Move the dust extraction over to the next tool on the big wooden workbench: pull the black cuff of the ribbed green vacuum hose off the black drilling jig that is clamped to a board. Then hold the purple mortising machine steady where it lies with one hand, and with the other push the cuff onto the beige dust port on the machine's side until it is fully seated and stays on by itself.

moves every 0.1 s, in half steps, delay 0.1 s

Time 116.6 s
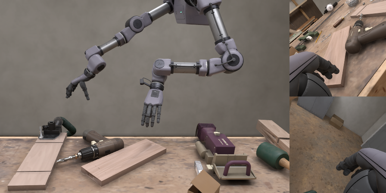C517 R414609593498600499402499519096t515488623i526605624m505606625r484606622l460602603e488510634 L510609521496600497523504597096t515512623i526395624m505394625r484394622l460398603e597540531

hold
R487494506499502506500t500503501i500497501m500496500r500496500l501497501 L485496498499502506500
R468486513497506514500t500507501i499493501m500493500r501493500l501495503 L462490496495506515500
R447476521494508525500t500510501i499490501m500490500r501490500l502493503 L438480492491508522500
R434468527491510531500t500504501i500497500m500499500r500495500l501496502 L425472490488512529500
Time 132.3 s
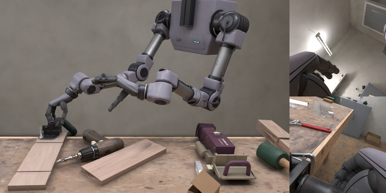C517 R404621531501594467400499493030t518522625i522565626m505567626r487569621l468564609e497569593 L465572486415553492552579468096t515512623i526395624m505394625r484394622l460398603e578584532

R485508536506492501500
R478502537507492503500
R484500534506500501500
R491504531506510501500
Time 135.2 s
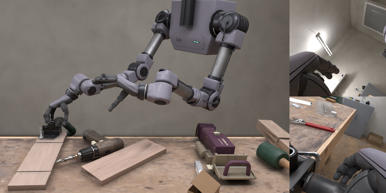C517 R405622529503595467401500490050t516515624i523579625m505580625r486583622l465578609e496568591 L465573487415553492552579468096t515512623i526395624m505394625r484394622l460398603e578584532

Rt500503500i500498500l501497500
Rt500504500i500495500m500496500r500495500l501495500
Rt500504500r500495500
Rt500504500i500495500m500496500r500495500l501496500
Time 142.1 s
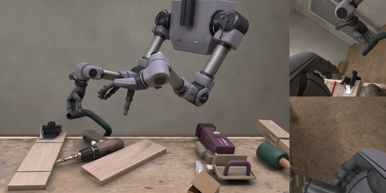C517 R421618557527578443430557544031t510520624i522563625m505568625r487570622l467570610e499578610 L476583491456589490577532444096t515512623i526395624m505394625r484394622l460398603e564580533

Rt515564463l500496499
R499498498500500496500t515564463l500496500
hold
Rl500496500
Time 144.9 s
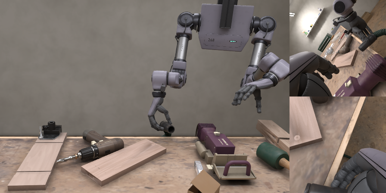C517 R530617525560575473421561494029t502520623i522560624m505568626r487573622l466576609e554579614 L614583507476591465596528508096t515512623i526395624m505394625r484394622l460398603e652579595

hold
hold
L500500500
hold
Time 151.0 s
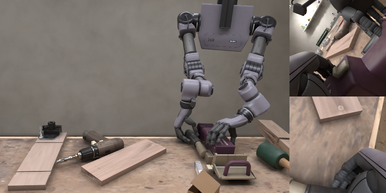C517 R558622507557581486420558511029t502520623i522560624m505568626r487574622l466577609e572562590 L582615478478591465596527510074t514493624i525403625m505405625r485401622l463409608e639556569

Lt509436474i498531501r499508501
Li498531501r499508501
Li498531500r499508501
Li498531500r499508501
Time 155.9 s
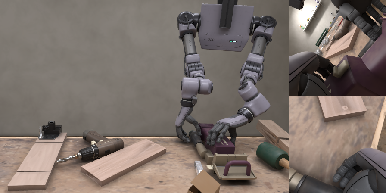C517 R560621508560579487421561501042t519518624i523576625m505576625r487576622l466576609e573566594 L582615478478591465596527510074t515493624i525403625m505405625r485401622l463409608e639557569

R511512503499494498500t497501500 Li500529501m499520498r497507501
R510510501 Li500529501m499520498r497507501
Rt498501500 Li500529501m499520498r497507501
Li500529501m499520498r497507501
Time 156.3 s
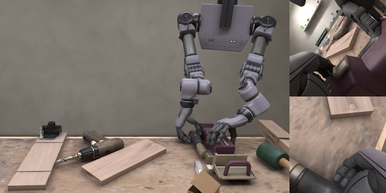C517 R561622509562578490421561494041t516519624i523576625m505575625r487576622l466576609e573567595 L582615478478591465596527510074t515493624i525403625m505405625r485401622l463409608e639557569

Rt498500500 Li500529502m499520499r497507501
Li500528501m499520498r496507501
Rt499499500i500497500m500497500r500496500l501496500 Li500528501m499520498r496507500
Rt500499500i500495500m500496500r500494500l501494500 Li500529501m499520498r496507501
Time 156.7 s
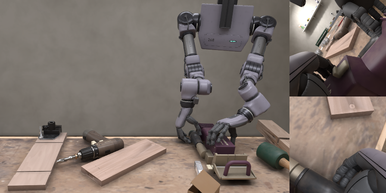C517 R561622509562578489421561494041t515519624i523576625m505575625r487576622l466576609e573567595 L582615478478591465596527510074t515493624i525403625m505405625r485401622l463409608e639557569

Rm500495500l501494500 Li500529501m499520498r496508501
Ri500495500m500495500r501494500l501495500 Li500528501m499520498r497508501
Ri500495500m500495500r501494500l501495500 Li500528501m499520498r496508501
Ri500501500m500501500r500499499l501497500 Lt510435473i500528501m499520498r496508501
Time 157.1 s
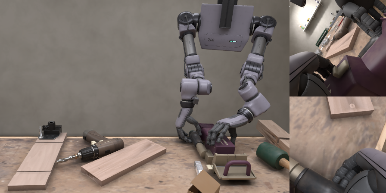C517 R561622509562578489421562494037t516519624i523570625m505570625r487569622l467568609e573567595 L582615478478591465596527510074t515493624i525404625m505405625r485401622l463409608e639557569

Rt501521496i499491498m500496499r500496499 Li500528501m499520498r496508501
Rt504543484i498480493m500490496r500494498 Li500528501m499520498r496508501
Rt507557469i497469487m500483493r501491497 Li500528501m499520498r496508501
Li500528501m499520498r496508501
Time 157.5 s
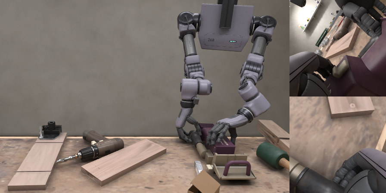C517 R562622509562578490421562494033t515521624i522569625m505569625r487569622l468566609e573567595 L582615478478591465596527509074t515493624i525404625m505405625r485401622l463409608e639557569

Rt507556469i497468487m500482493l500498500 Li500528501m499520498r496508501
Li501528501m499520498r496508501
Li501528502m499520499r496508501
Rt508555468 Li501528502m499520499r496508501
Li501528501m499520498r496508501
Li501529501m499520498r496508501
Li501529501m499520498r496508501
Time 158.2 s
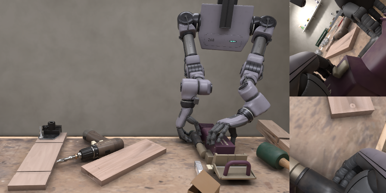C517 R562622509562578489421562494032t515522624i522569625m505569625r487569622l468564609e574567595 L582615478478591465596527509074t515493624i525403625m505405626r485401622l463409608e639557569

R502502499500498500500 L499504506i501528501m498520498r496508501
R498496489497494499500 L496506512502504503500i501528501m498520498r496508501
R500492481 L493510519504506502500i501528501m498520498r496508501
R508490476496504500500 L490514525505506504500i501527501m498520498r496508501
R510488475494504499500 L489516528505508504500t506436474i497535500m500519498r501508501
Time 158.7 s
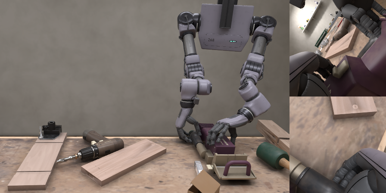C517 R561622508562578491422562492032t515522624i522569625m505569625r487569622l468564609e573566594 L582615478478591465596527509074t515493624i525404625m505405626r485401622l463409608e639556569

R504484476493498500500t509558466i497464485m500478492r501492498l500499500
R496484474493492500500l501495500 L489514524
R491486478493490500500
R492488479
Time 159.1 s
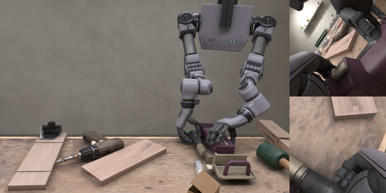C517 R561622507562578492422562492032t512522624i522569626m505569626r487570622l468564609e572565593 L581615479477592467596527509073t510494624i525405625m505406626r485402622l463409608e639556569

R501490483496500500500t512559465i497463484m500477491l501496500
R509492485494506499500
R515490483493508497500
R516488480493506497500t512560465i497463483m500477491r501492498l500495499
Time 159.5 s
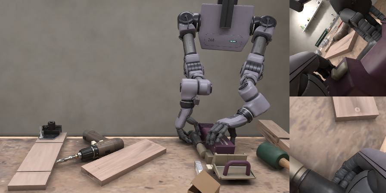C517 R561622507562578492422561492032t511521624i522568626m505568626r487569622l469562610e572565592 L581615479477592467596528510073t510495624i525406625m505406626r485403622l463409608e639556569

R509486478493500500500
R502486477493494500500
R495486477493492500500
R496488479
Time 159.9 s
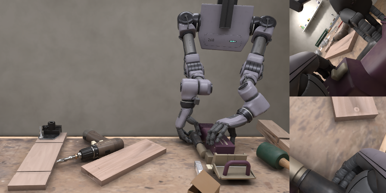C517 R561622507562578493421561491032t511521624i522568626m505568626r487569622l469562609e572564592 L581615479477592467596528510073t510495624i525406625m505407626r485403622l463409608e639556569

R503490482493502500500
R512492481493506497500
R518490479493508497500
R518488479493506497500
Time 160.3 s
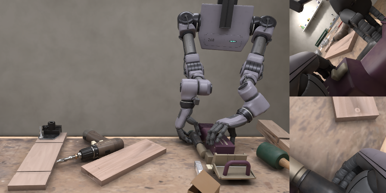C517 R561622506562578492421561492032t511520624i522567626m505568626r487568622l469562609e572564592 L581615479477592467596528510073t510495624i525406625m505407626r485403622l463409608e639556569

R511486476492500498500
R504484476492494498500t513561464i497463483m500477490r501492498l500496499
R497486476493492500500
R498488478
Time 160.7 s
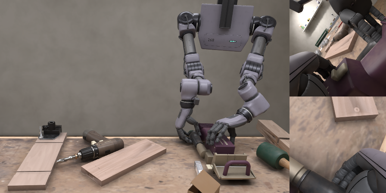C517 R561622506562578492422561491032t511521624i522568626m505568626r487568622l469562609e572564592 L581615480477592467596528510073t509495624i525407625m505407626r485403622l463409608e639556569

R504490481493502500500
R509490480492504498500
hold
R509488478
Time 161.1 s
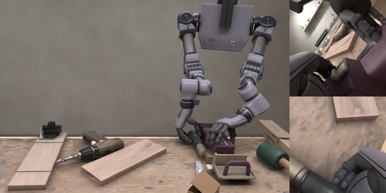C517 R561622506562578492421561491032t510520624i522567626m505567626r487568622l469561609e572564592 L581615479477592467596528510073t509495624i525407625m505407626r485404622l463409608e639556569

Rr501492498l500498500
hold
hold
hold
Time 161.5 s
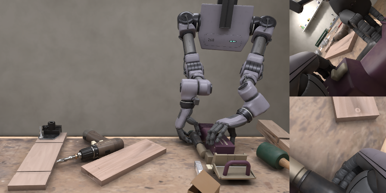C517 R561622506562578492421561491032t510520624i522567626m505567626r487568622l469561609e572564592 L581615479477592467596528510073t509495624i525406625m505407626r485404622l463409608e639556569

hold
hold
hold
hold
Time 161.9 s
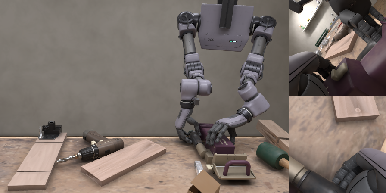C517 R561622506562578492421561491032t510520624i522567626m505567626r487568622l469561609e572564592 L581615479477592467596528510073t509495624i525406625m505407626r485404622l463409608e639556569

hold
R514488477493506497500 L494514520
R517488478493510497500 L492516521
R511486476492502498500
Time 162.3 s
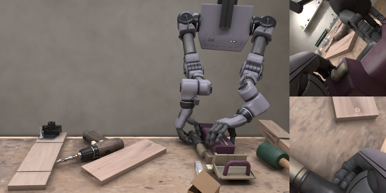C517 R561622506562578492421561493032t510520624i522567626m505567626r487568622l469562609e572564592 L581615480477592467596528510073t509495624i525406625m505407626r485404622l463409608e639556569

R505484473492496498500
R498484475493494500500
R494486475493494500500
R500488477493498500500
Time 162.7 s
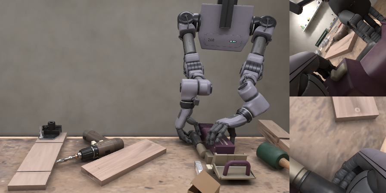C517 R561622506562578493421561492032t510520624i522567626m505567626r487568622l469561609e571563591 L581615480477592467596528510073t509495624i525407625m505407626r485404622l463409608e638556569

R508490479493504500500
R515490479492508498500
R519488478491508496500
R513484475492502498500
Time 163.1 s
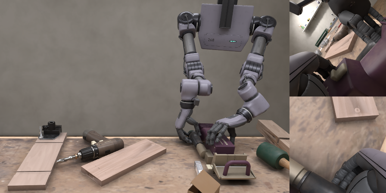C517 R561622506562578492421561494032t509520624i522567626m505567626r487568622l469561609e572563591 L581615480477592467596528510073t509496624i525407625m505408626r485404622l463409608e639556569

R506484472492496498500 Lt512434475r500507500
R499484472492492498500
R496486474491494501500 L494514520
R501488476493500500500
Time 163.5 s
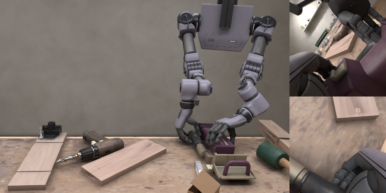C517 R560622506562578493422562492032t509520624i522567626m505567626r487567622l469561609e571563590 L581615480477592467596528510073t508495624i525407625m505408626r485404622l463409608e638556569

R509490480492506498500
R515488479492508498500
R520488476493506497500
R515484474492502498500
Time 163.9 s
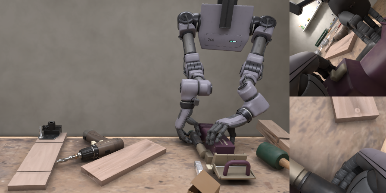C517 R560622505562578491421561494032t508519623i522566626m505567626r487567622l469561609e572563591 L581615480477592467596528510073t508495623i525407625m505408626r485404622l463409608e639556569

R506482472490496499500
R499484472490492499500
R495486473493492500500
R501488476493500500500
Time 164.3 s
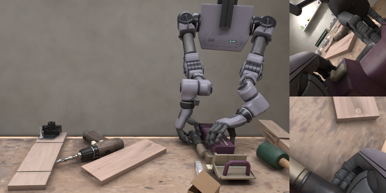C517 R560622505562578493421561492032t508519623i522566626m505567626r487567622l469561609e571563590 L581615480477592467596528510073t508495623i525407625m505408626r485404622l463409608e638556569

R509488478492506498500
hold
R510486475
hold
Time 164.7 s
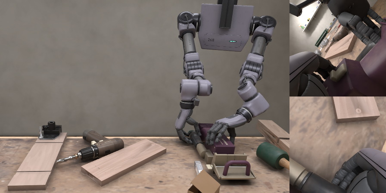C517 R560622505562578492421561493032t507519623i522566626m505566626r487567622l469561609e571562590 L581615480477592467596528510073t507496624i525407626m505408626r485404622l463409608e638556569

hold
hold
hold
hold
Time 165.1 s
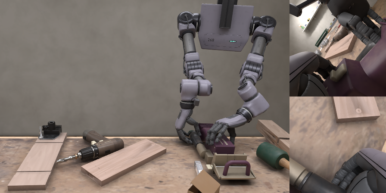C517 R560622505562578493421561493032t506519623i522566626m505566626r487567622l469561609e571562590 L581615480477592467596528510073t507496624i525407626m505408626r485404622l463409608e639556569

hold
hold
hold
hold
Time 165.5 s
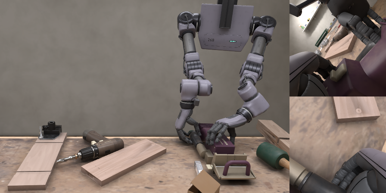C517 R560622505562578493421561493032t506519623i522566626m505566626r487567622l469561609e571562590 L581615480477592467596528510073t507495623i525407625m505408626r485404622l463409608e639556569

hold
R513490475492506498500
R518492477493510497500
R513490475492504498500
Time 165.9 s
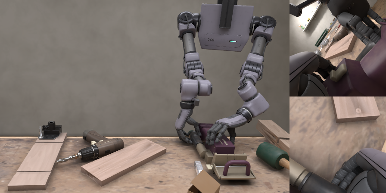C517 R560622505562578492421561494032t506519623i522566626m505566626r487567622l469561609e571562590 L581615480477592467596528510073t507495623i525407625m505408626r485404622l463409608e639556569

R505488473490496499500
R498490475491494501500
R496490474493494500500
R501492476493498500500
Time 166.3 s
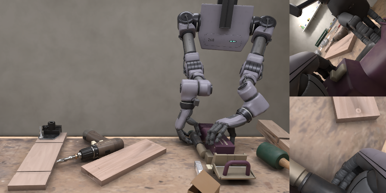C517 R560622505562578493421561493032t506518623i522565626m505566626r487567622l469561609e571562590 L581615480477592467596528510073t507495623i525407625m505408626r485404622l463409608e638556569

R509494480493506500500
R516492480492510498500t517565465m500479491r501493498l500498500
R521492477493508497500
R515488474492502498500
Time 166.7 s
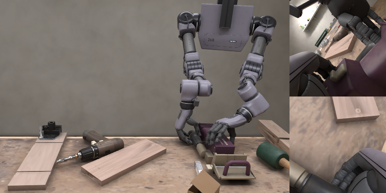C517 R560622505562578491421561495032t504518623i522564626m505565626r488566621l469561609e571562590 L581615480477592468596527510073t507496624i525407626m505408626r485404622l463409608e638557569

R507486474490496499500
R500488474491492501500
R496490474491492501500
R502492477493500500500
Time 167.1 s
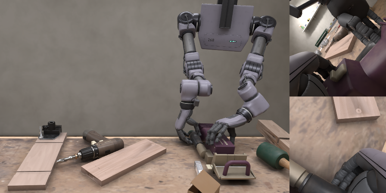C517 R560622504562578493421561493032t504518623i522564626m505565626r488566621l469560609e571561589 L581615480477592467596528510073t507496624i525407626m505408626r485404622l463409608e638556569

R509492480493506500500
R511492479492504498500
R509490478
hold
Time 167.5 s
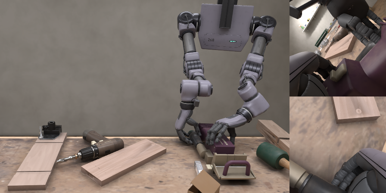C517 R560622504562578492421561494032t503517623i522564626m505564626r488565621l469560609e571561589 L581615480477592468596528510073t507495623i525407626m505408626r485404622l463409608e639556569

hold
hold
hold
hold
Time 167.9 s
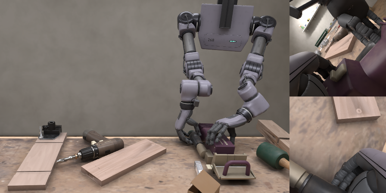C517 R560622504562578493421561494032t503517623i522564626m505564626r488565621l469560609e571561589 L581615480477592467596528510073t507495623i525407625m505408626r485404622l463409608e639556569

hold
hold
hold
hold
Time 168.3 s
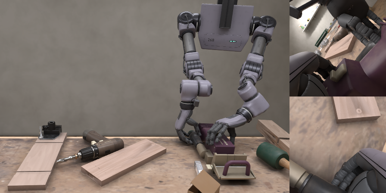C517 R560622504562578493421561494032t503517623i522564626m505564626r488565621l469560609e571561589 L581615480477592467596528510073t507495623i525407626m505408626r485404622l463409608e639556569

hold
R498494478490500499500
R487498480489498502500
R487498480
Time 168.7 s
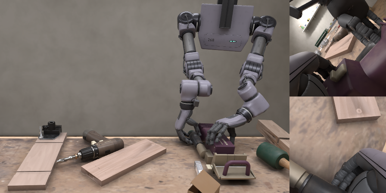C517 R560622504562578492422562494032t503517623i522563626m505564626r488565621l469560609e570562589 L581615480477592467596528510073t507495624i525407626m505408626r485404622l463409608e638556569

R491496482t520568465i497468484r500494498l500498500
R502490480494502501500
R512486478496506500500 L496514519
R523482476497506499500r500495499l500497499
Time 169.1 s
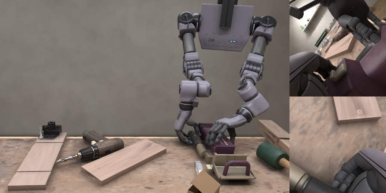C517 R560623504562578492421561493032t502514622i522561625m505561625r488562621l470559609e570562589 L581615480477592468596527510073t507495624i525407625m505408626r485404622l463409608e638556569

R528478473496506498500
R528480473
R523482473493500497500i497467483m500480491l500496499 Lr501508500
R513486475492496498500
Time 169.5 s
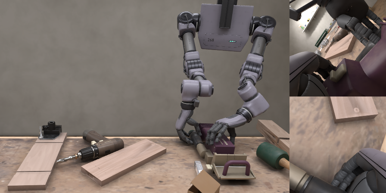C517 R560622504561579491421561499032t501517622i522563626m505564626r488565622l469561609e571560588 L581616480477592467596528510073t507496623i525407626m505408626r485404622l463409608e639557569

R502492477487494499500
R492496479487494499500
R486498481488494500500
R487498482r501493498l500498500
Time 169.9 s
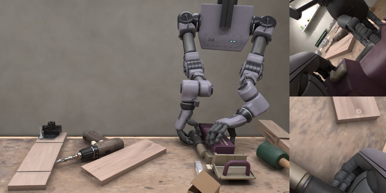C517 R560623503561578491421561495032t501515622i522562626m505562626r488563621l469560609e571561589 L581615480477592468596528510073t507496623i525407626m505408626r485404622l463409608e639556569

hold
Rr500494498l500499500
R492494484
hold
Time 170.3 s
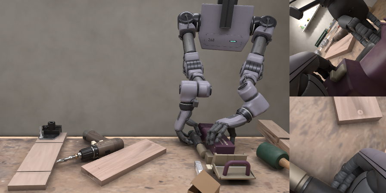C517 R559623503562578491421561493032t501512622i522559625m505560625r488561621l470558609e570562589 L581615480477592468596527510073t507496623i525407626m505408626r485404622l463409608e638556569

hold
hold
hold
R497496492496500500500t520569469i498473486m500485492l500499500 L501506506497504502500
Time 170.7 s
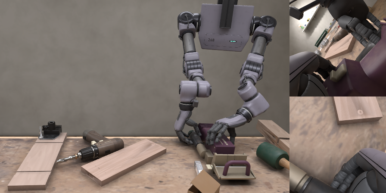C517 R559623503562578491421561493032t501512622i522559625m505560625r488560621l470558609e570561589 L581615480477592468596527510073t507496623i525407626m505408626r485404622l463409608e638556569

R502498499500500500500t509535494i499487495m500493497r500498499 L507500493494500501500
Rt499500500i500499500m500499500r500500499l500501500 L509498492
R499498498t499499500i500500499m500500499r500500499 L507498493494502501500
R499496503498500501500t499499499i500500499m500500499r500501500l500501500
